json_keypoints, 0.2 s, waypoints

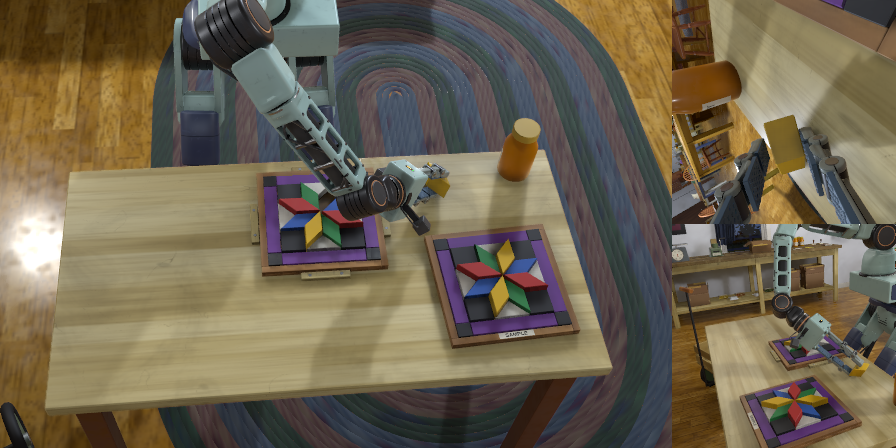R 347 332 38, -54 60 -59, 39 -44 -81, 36. Base. Camera 1348 -12 1334, -57 9 -81, 10 99 4
{"arm": {"points": [412.2, 260.1, 107.8, 336.2, 344.8, 60.3, 358.0, 320.1, 14.7]}, "base": [0.0, 0.0, 0.000]}

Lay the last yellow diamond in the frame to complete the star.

{"arm": {"points": [415.7, 256.7, 108.0, 338.0, 343.5, 64.2, 363.3, 314.7, 11.2]}, "base": [-0.2, 0.1, 0.000]}
